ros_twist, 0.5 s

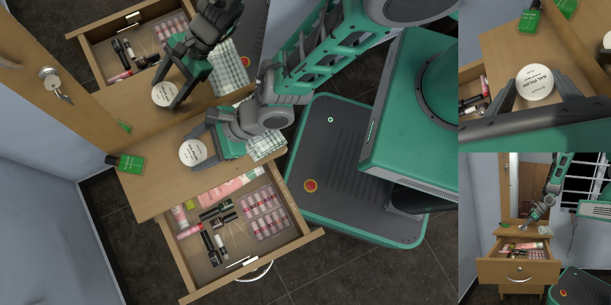R 516 230 696, 55 37 -75, 56 -83 -1, 66. Camera 373 386 1550, 7 -21 -98, -94 -33 0

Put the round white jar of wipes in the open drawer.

twist: {linear: {x: -0.040, y: 0.036, z: 0.056}, angular: {x: 0.00, y: 0.00, z: 0.04}}
gripper: {position: 0.062}
